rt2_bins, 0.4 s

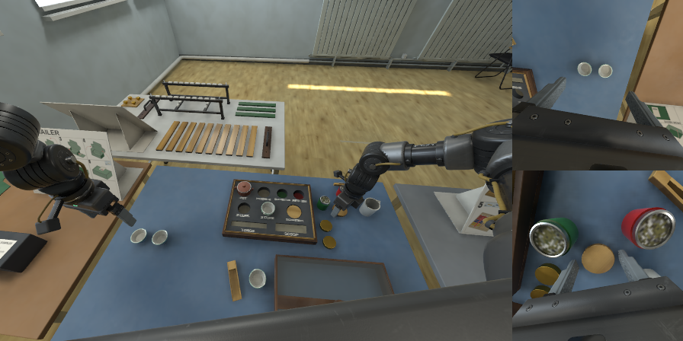R 456 -392 17, 0 0 -100, 51 -86 0, 73. L 400 359 223, 0 0 -100, 31 95 0, 110. Base. Camera 127 -9 689, 65 -7 -76, -11 -99 0

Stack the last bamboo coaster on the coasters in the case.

0 128 128 128 128 128 126 134 128 128 128 128 128 128 0 128 128 128
